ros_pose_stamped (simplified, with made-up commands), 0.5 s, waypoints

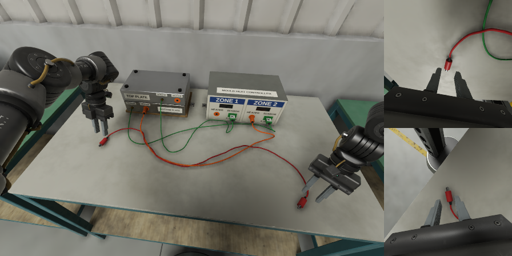R 365 -368 64, -27 26 -93, 69 73 0, 32. L 590 407 65, -31 11 -95, -33 -94 0, 32. Base. Head 3 48. Camera 128 4 618, 67 3 -74, 5 -100 0
right_pose: {position: {x: 0.3650, y: -0.3684, z: 0.0640}, orientation: {x: -0.364, y: -0.912, z: -0.070, w: 0.178}}
right_gripper: {position: 0.0321}
left_pose: {position: {x: 0.5897, y: 0.4073, z: 0.0648}, orientation: {x: -0.972, y: 0.168, z: 0.162, w: 0.027}}
left_gripper: {position: 0.0323}
base: {forward: 0.0000, left: 0.0000, turn_left: 0.000}
head: {pan: 0.049, tilt: 0.838}

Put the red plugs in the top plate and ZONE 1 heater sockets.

right_pose: {position: {x: 0.3618, y: -0.3629, z: 0.0171}, orientation: {x: -0.365, y: -0.911, z: -0.070, w: 0.177}}
left_pose: {position: {x: 0.5841, y: 0.4106, z: 0.0168}, orientation: {x: -0.972, y: 0.168, z: 0.163, w: 0.028}}
base: {forward: -0.0002, left: 0.0000, turn_left: 0.000}
